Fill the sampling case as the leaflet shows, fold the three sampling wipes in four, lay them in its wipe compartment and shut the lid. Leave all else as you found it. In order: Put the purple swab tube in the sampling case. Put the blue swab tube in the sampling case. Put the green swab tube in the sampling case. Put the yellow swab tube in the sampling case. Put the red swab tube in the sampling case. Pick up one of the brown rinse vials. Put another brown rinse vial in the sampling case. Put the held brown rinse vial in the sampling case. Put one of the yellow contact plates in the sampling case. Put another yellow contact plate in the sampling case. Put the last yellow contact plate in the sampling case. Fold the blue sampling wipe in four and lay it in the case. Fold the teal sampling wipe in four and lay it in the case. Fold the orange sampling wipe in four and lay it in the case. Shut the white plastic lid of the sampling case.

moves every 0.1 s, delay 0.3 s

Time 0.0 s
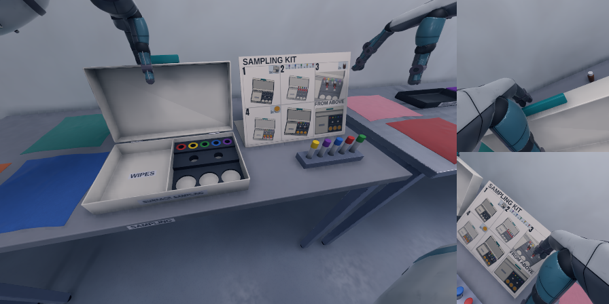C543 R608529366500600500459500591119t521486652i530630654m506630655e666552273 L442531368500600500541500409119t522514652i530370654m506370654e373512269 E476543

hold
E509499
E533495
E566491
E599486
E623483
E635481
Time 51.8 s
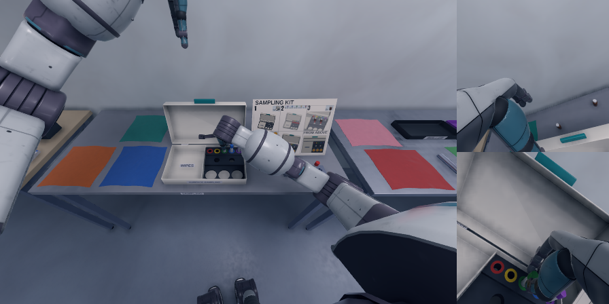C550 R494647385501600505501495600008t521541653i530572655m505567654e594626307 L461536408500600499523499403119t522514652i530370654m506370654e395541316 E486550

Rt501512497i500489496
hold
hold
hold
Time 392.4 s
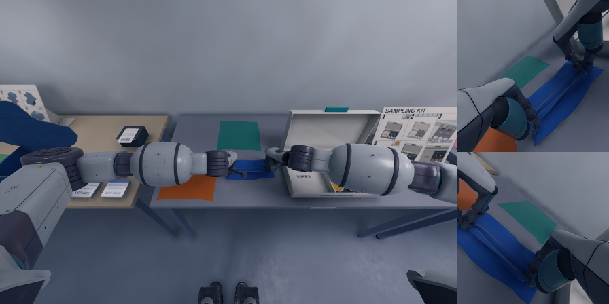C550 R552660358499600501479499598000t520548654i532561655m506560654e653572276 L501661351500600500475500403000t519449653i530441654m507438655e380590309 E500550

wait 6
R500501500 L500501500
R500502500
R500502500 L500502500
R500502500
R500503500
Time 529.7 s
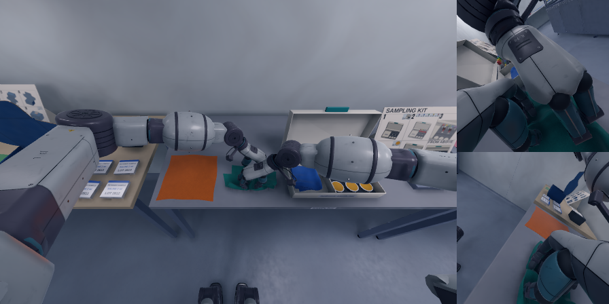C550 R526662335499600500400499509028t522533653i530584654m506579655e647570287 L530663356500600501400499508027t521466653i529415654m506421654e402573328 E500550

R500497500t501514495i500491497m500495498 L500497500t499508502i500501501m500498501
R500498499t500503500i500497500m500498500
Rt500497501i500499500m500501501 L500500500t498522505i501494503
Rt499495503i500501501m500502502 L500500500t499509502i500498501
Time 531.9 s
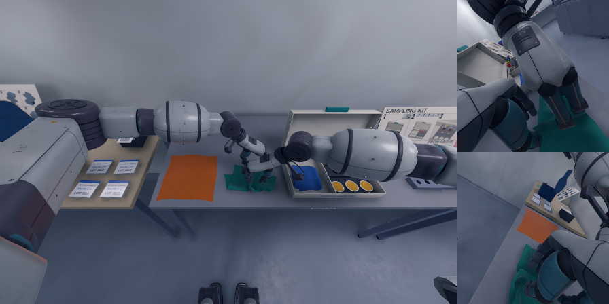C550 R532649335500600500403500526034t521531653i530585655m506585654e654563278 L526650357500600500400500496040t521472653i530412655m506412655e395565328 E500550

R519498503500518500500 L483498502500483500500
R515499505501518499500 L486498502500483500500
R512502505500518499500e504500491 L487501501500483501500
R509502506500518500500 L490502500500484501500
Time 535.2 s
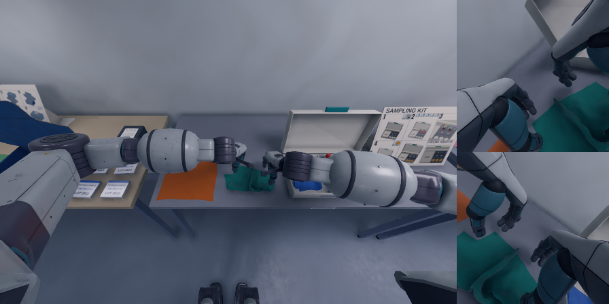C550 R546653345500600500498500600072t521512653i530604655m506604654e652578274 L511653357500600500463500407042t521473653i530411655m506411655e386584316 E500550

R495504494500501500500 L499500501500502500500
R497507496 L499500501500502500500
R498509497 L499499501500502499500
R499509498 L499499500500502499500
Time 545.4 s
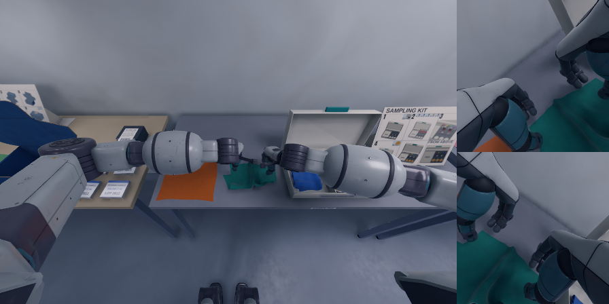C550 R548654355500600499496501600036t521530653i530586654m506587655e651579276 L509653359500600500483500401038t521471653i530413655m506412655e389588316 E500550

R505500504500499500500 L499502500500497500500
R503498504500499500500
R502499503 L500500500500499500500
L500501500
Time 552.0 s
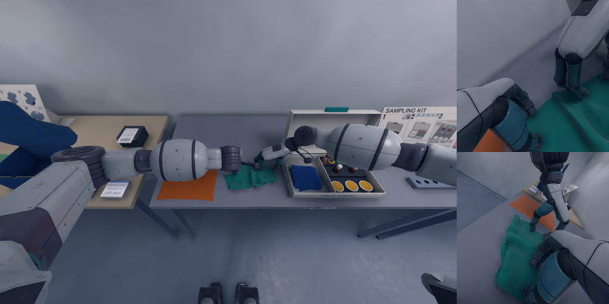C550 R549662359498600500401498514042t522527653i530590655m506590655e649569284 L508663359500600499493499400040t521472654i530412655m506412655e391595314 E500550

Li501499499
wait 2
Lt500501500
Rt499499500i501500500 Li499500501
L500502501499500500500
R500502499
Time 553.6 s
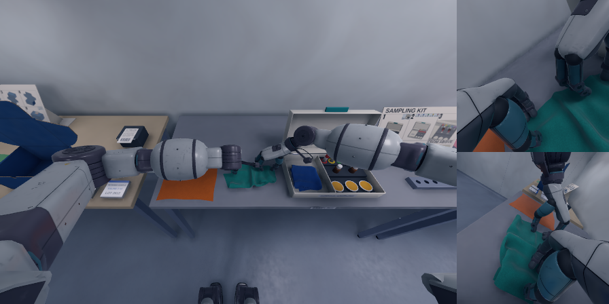C550 R549662359499600500401499514029t521532654i530581655m506581655e649569284 L508663360500600498493498400027t522467653i530419655m506420655e392595315 E500550

R500503500t500507500i500494500m500495500 Lt500496500i500505500m500505500
Rt500507499i500494500m500495500 Lt500496500i500505500m500505500
Rt500508499i500493500m500495500 Lt499495500i500505500m500505500
Rt500507499i500493499m500495500 Lt499495500i500505500m500505500
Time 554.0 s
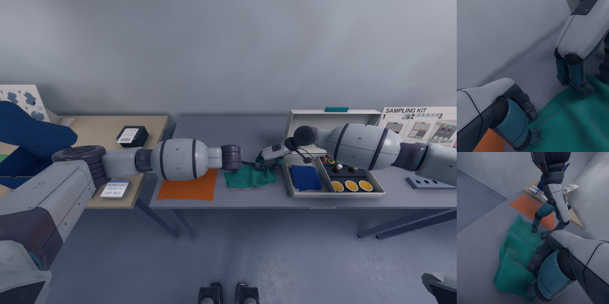C550 R549662359499600500401499514018t521536654i530575655m506576655e649569284 L508663360499600498493498400016t522462653i530425655m506426655e392595315 E500550

R501503499t500505500i500492499m500494500 Lt499495500i500505500m500505500
Rt500505500i500497499m500494500 Lt499495500i500505500m500505500
Rt500506499m500494499 Lt499495500i500505500m500506500
Rt500507499m500493499 Lt499495500i500505500m500506500
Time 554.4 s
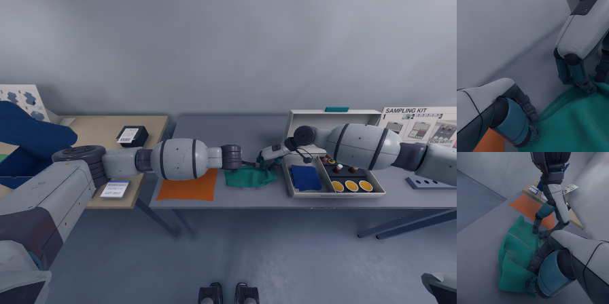C550 R549662359498600500401498514006t521544653i530569655m506570655e649569284 L508663359500600498493498400005t522457653i530431655m506432655e392595315 E500550

Rt500507499m500494499 Lt499494499i500506499
Lt499497499i500503499m500501499
R501504500 L499503500t500486495i500510496m500505497
Rt501512496i499490497m501495498 Lt502475491i499516493m501509495
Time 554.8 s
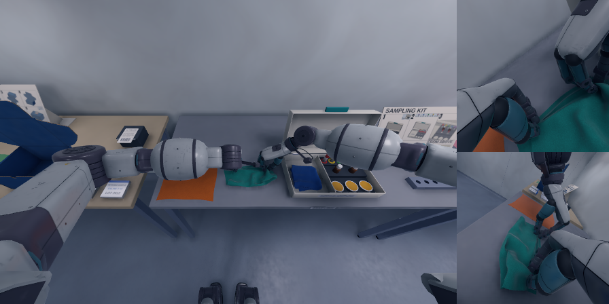C550 R549662359498600500401498514000t521548654i530569655m506564655e649569284 L508663359500600498493498400000t522454654i530435655m506438655e392594315 E500550

Rt502522492i499483494m501491496 Lt503468487i499522491m501511495
R501503500t503531487i499478491m501489494
Rm501489494 Li499522490
Ri498479491m501489494 Lt504469487
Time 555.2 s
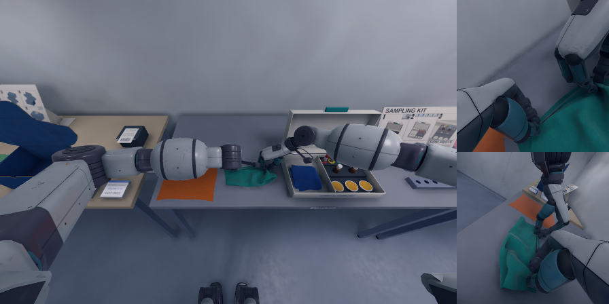C550 R549662359498600500401498514000t522549654i530568655m506562655e649569284 L508663360499600498493498400000t522452653i530436655m506441654e392594315 E500550

R501504499
L500502500i498516492
R501503499
L500502500
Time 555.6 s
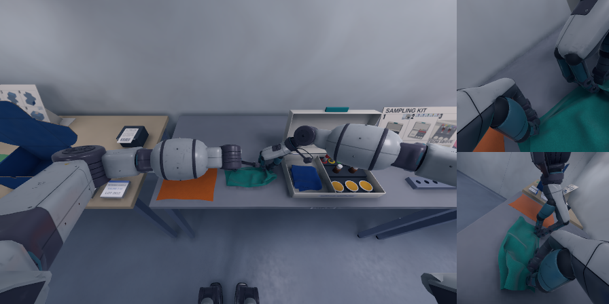C550 R549662359498600500401498514000t522550654i529567655m506561655e649569284 L508663359499600498493498400000t521448653i531441654m506444653e392595314 E500550

R501503500500500500500i504478491
hold
hold
hold
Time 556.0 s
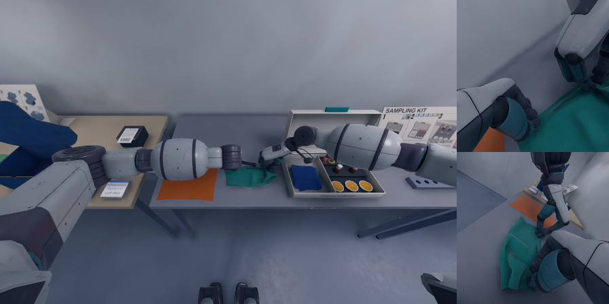C550 R549662359498600500401498514000t522550654i525568655m506560655e649569284 L508663359499600498493498400000t520448652i530439654m506444653e392595314 E500550

R501501499 L500500500
R501499499 L500498500
R501495499 L500494500
R500490499 L499489500
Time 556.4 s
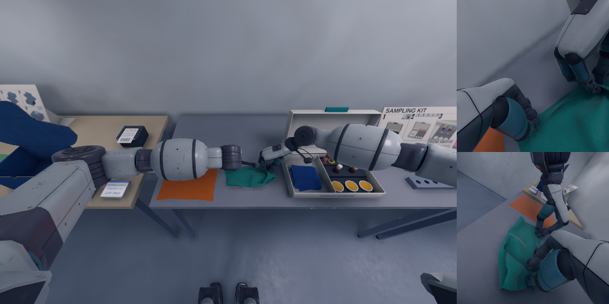C550 R549662359498600500401498514000t524551654i536566655m506559654e649569284 L508663359500600498493498400000t520448652i530439654m506444653e392595314 E500550

R500486499 L499486499
R500484499 L499484498
R500484499 L499484499
R501484499 L499484500e498491504
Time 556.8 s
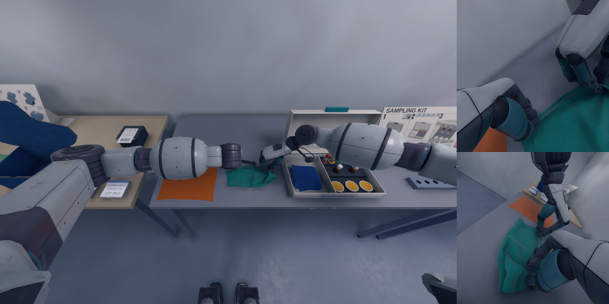C550 R550659359498600500401498514000t524551653i536566655m506559654e650568283 L508659359499600498493498400000t520448652i530439654m506444653e391593315 E500550

R501486499 L500486499t502497499i499501499m500494501e498492505
R500488500 L500487499e499494503
R500492500 L500492499i500501499e499497502
R500495500 L500494501t502490496i500507497m500499500e500497501
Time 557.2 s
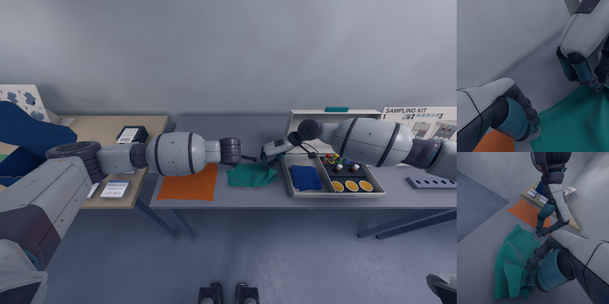C550 R550651358498600500401498514000t524551653i536566655m506559654e652565281 L507652359499600498493498400000t520448652i530439654m506444653e390590316 E500550

R500500499 L500499500t502492497i500506497m499498500e500499500
Lt501499499i500502499m499496501e500499500
Lt500502500i500501500m499496502
Li500501500
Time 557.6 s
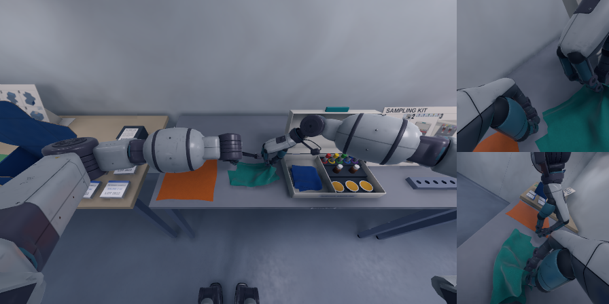C550 R550648358498600500401498514000t524551654i536566655m506559654e652564281 L507648358499600498493498400000t520447652i531436655m506440653e390588317 E500550

hold
hold
hold
Lm501500500
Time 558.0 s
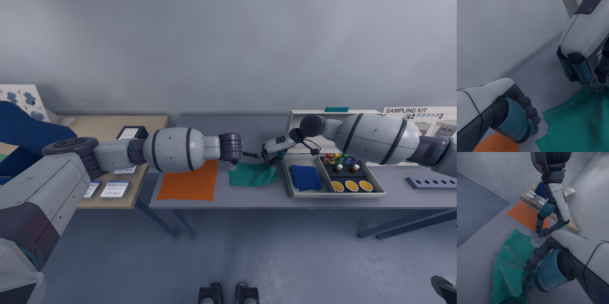C550 R550648358498600500401498514000t524551654i536566655m506559654e652564281 L507648358499600498493498400000t519450652i531436655m505436655e390588317 E500550

hold
hold
hold
Lm500501500
hold
hold
Lm500501499
Lt502498499
Lt502498500
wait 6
Li499501500
hold
hold
Li500502499
hold
hold
hold
hold
hold
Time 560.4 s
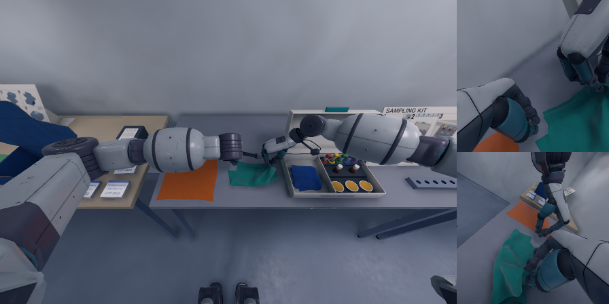C550 R550648358498600500401498514000t524551654i536565655m506560654e652564281 L507648358499600498493498400000t520449652i530436655m506437654e390589317 E500550

hold
hold
hold
Li500501500
hold
hold
hold
Li500501499
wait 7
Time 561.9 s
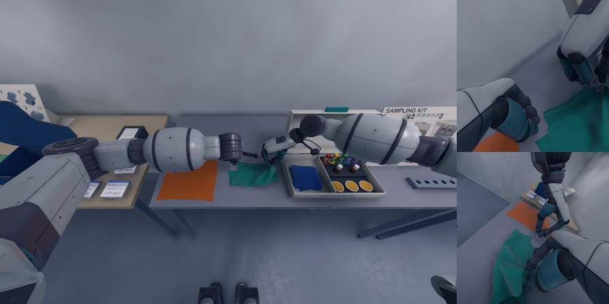C550 R550648358498600500401498514000t524551654i536565655m506560654e652564281 L507648358499600498493498400000t520449652i531436654m506437654e390589317 E500550

hold
hold
hold
hold
Li499502500
hold
Lt502498500
Li500502499
hold
Lt502498499
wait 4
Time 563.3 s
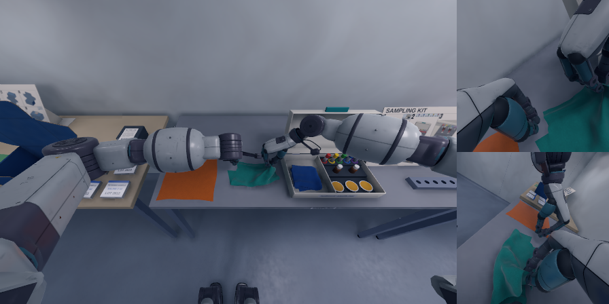C550 R550648358498600500401498514000t524551654i536565655m506560654e652564281 L507648358499600498493498400000t520449652i530436655m506437654e390589317 E500550

hold
hold
hold
hold
hold
hold
hold
hold
hold
hold
Li500501500
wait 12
Li500502499
hold
hold
L501501500i500501500
L502502501t501504500i500495500m500495500
L504503501500501499500t501514501i500487501m500486502
L506504502500502499500t501521501i501479501m500483500
L507506502500503500500i500481500m500485500
L509507502500503500500i499489499m500489499
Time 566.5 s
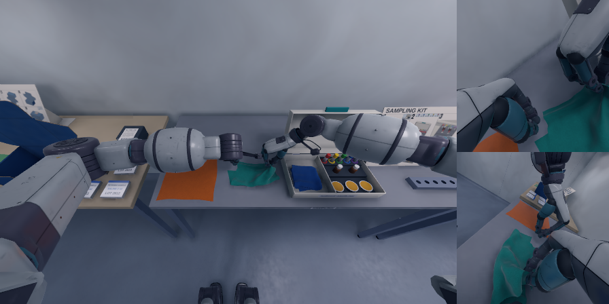C550 R550648358498600500401498514000t524551653i536565655m506560654e652564281 L508649359499600498492498400000t520451652i530434655m506434654e391589317 E500550

L510507503501503500500m500493500
L509507503501503500500
L509507503500503499500
L509507502500502499500
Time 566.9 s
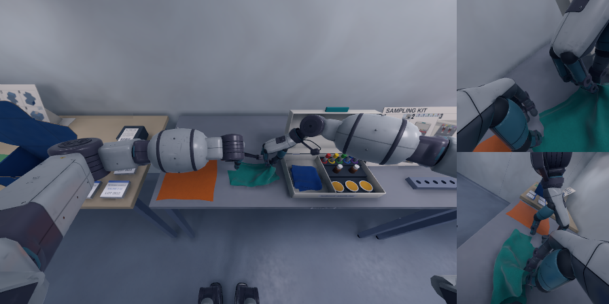C550 R550648358498600500401498514000t524551653i536565655m506560654e652564281 L512652360500600498488498401034t521470653i530414655m506416654e394590317 E500550

L508508502500502500500e506501503
L507509502500502500500e505501503
L505509502e504503501
L503511501
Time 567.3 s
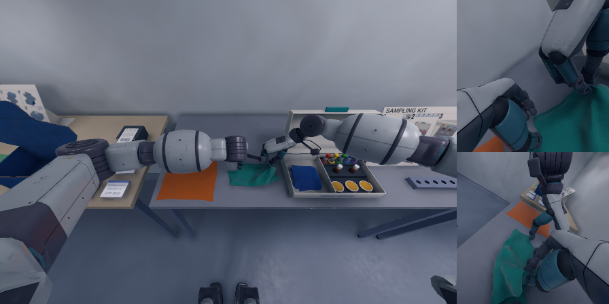C550 R550648358498600500401498514000t524551653i536565655m506560654e652564281 L515655361500600498485498401037t521471653i530413654m506414654e397592318 E500550

L502510501
L501509500
L501506500
L501503500
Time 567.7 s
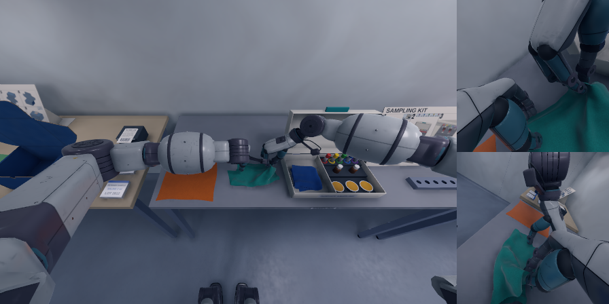C550 R550648358498600500401498514000t524551653i536565655m506560654e652564281 L517659361500600498483498401037t521471653i530413654m506414654e398593318 E500550

hold
hold
hold
L500501500
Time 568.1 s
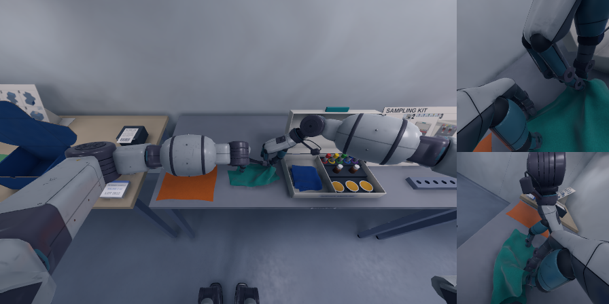C550 R550648358498600500401498514000t523551653i536565655m506560654e652564281 L518661361500600498483498401037t521471653i530413654m506414654e399594318 E500550

L500502500
L500502500
L500502500
L500503500
L500503500
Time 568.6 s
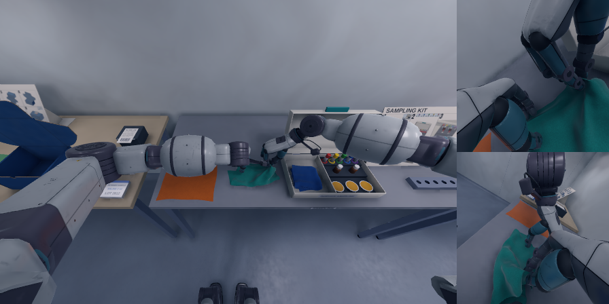C550 R550648358498600500401498514000t523551653i536565655m506560654e652564281 L518662361500600498483498401037t521471653i530413654m506414654e399595318 E500550

L500502500
L500503500
hold
hold
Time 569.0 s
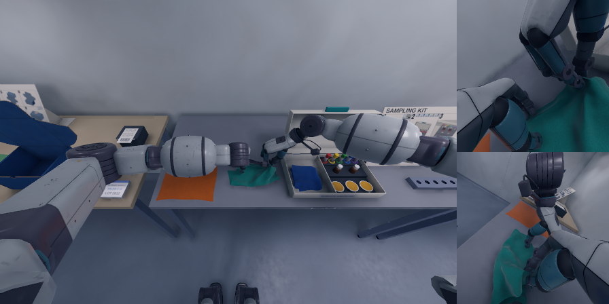C550 R550648358498600500401498514000t523551653i536565655m506560654e652564281 L518663362500600499483499401036t521471653i530414654m506414654e399595318 E500550

hold
hold
hold
Lt501499500
Li501500501
hold
Lm501500501
hold
Lm500500501
Li500499500m499500500
hold
Li500498500
Lm500499500
hold
Li499498500
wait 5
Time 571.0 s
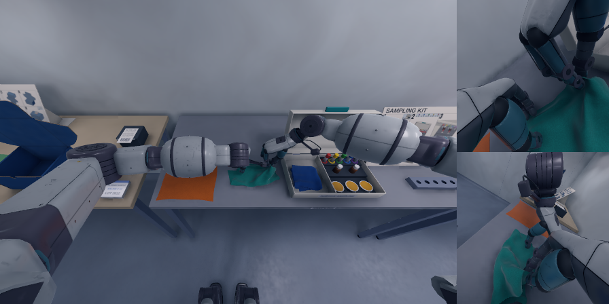C550 R550648358498600500401498514000t523551653i536565655m506560654e652564281 L518663362500600499483499401036t522470653i530414655m506413654e399595318 E500550

Lm501499500
Li501499501
hold
hold
hold
Lm499500500
hold
hold
hold
hold
hold
Li500498500
hold
hold
hold
hold
Lm500501500
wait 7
L500503500500500500500
hold
L499502499500500500500
hold
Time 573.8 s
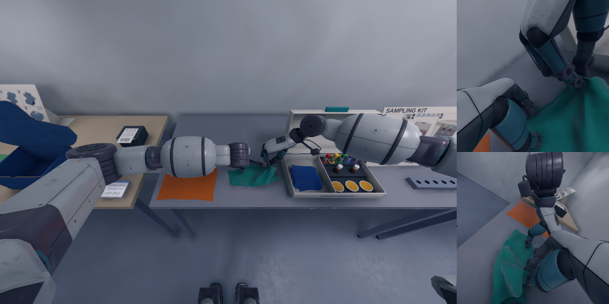C550 R550648358498600500401498514000t523551653i536565655m506560654e652564281 L518663362500600499483499401035t522470653i530414654m506414654e399595317 E500550

L500503500t499501500
L500503500500500500500
hold
hold
Li500500501
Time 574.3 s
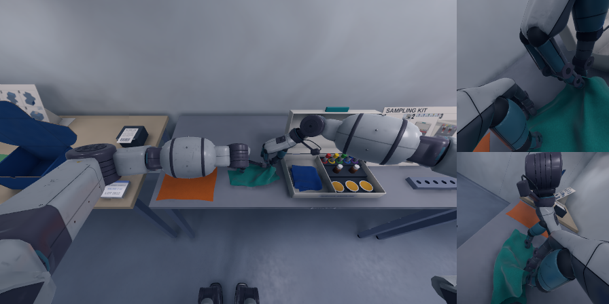C550 R550648358498600500401498514000t523551653i536565655m506560654e652564281 L518663362501600500483500401036t521470653i530413655m506414654e398596317 E500550

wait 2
Lt500497500i500504499m500503500
Lt500495500i500507499m500504500
Lm500505500
L499502500t500495500i500505500m500505500
L499502501t500495500i500504500m500505500
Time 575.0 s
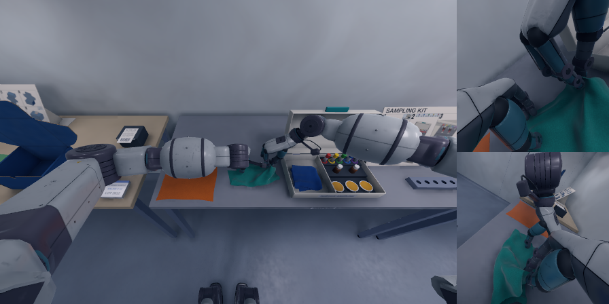C550 R550648358498600500401498514000t523551653i536565655m506560654e652564281 L518663362501600500483500401034t521470653i530415655m506416654e398596317 E500550

Lt500495500i500504500m500505500
Lt500495500i500504500m500505500
L500503500t500495500i500504500m500505500
Lt500494500i500504500m500505500
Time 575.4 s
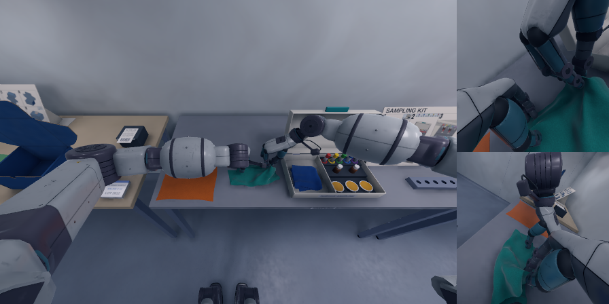C550 R550648358498600500401498514000t523551653i536565655m506560654e652564281 L518663361501600500483500401023t521466653i530422654m506422654e398596317 E500550

Lt500494500i500505500m500505500
Lt500493499i500505500m500505500
Lt501492499i500505500m500505500
L499502501t501492499i500505500m500505500
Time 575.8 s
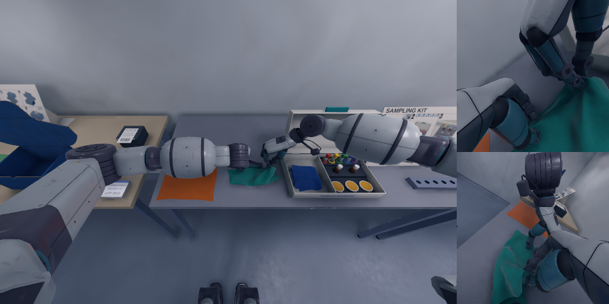C550 R550648358498600500401498514000t523551653i536565655m506560654e652564281 L518663361501600499483500401014t521462654i530427655m506428654e398596317 E500550

L499502501i500505500m500505500
Lt500495500i500505500m500505500
L500503500t500495500i500506500m500505500
Lt500494500
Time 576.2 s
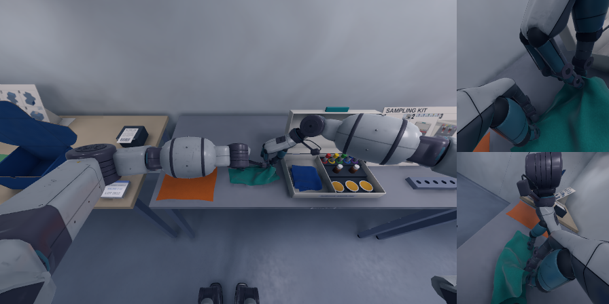C550 R550648358498600500401498514000t523551653i536565655m506560654e652564281 L518663361501600499483500401001t522455653i530433655m506434654e398596317 E500550

Lt501487496i499509497m501505498
Lt502475491i499517493m501509496
L500503499t504465486i498523490m501513494
hold
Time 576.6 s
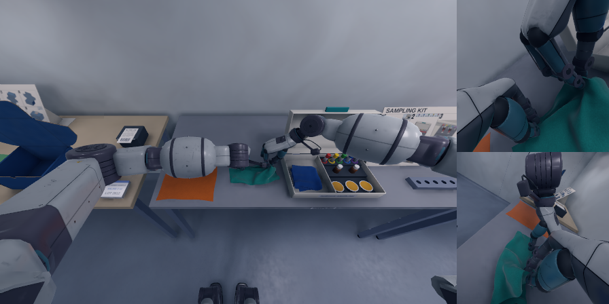C550 R550648358498600500401498514000t523551653i536565655m506560654e652564281 L518662362501600500483500401000t521455655i530436655m505437655e398596317 E500550

Li498519491
L499503501t505466486m502507496
Lt505466486
hold
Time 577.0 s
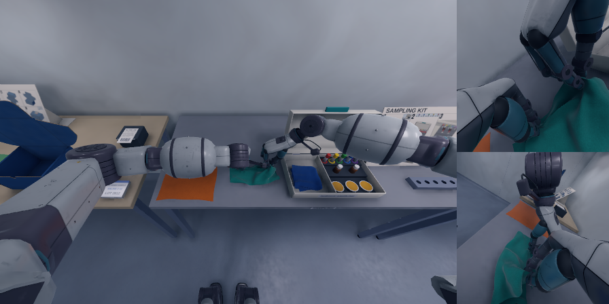C550 R550648358498600500401498514000t523551653i536565655m506560654e652564281 L518662361501600500483500401000t520454654i531441654m505442653e398596317 E500550

hold
hold
L499503500
hold
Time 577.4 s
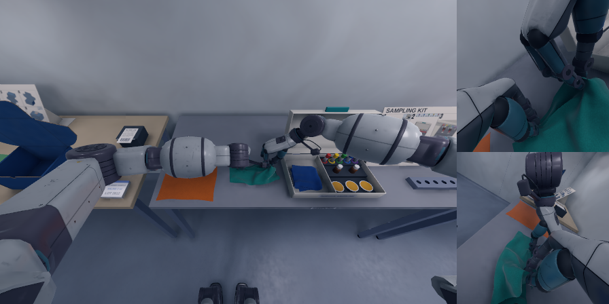C550 R550648358498600500401498514000t523551653i536565655m506560654e652564281 L518662361501600500483500401000t520453654i530438655m506440654e398596317 E500550

L500500500500500500500
hold
L498499500
L498496499
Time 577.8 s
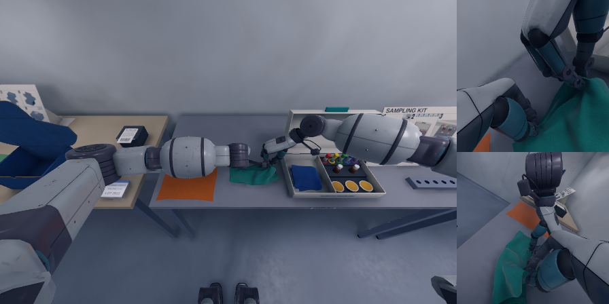C550 R550648358498600500401498514000t523551653i536565655m506560654e652564281 L518662361501600500483500401000t519452654i529439654m506439655e398596317 E500550

L498491499
L498488499
L498486499
L498486499
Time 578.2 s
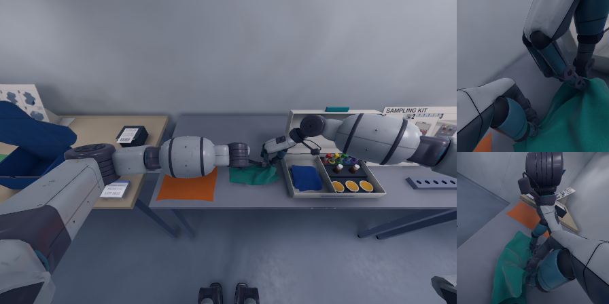C550 R550648358498600500401498514000t523551653i536565655m506560654e652564281 L518661361501600500483500401000t518452654i529439654m506439655e397595317 E500550

L498487499
L498489498e498492503
L499491499500500501500
L499494500
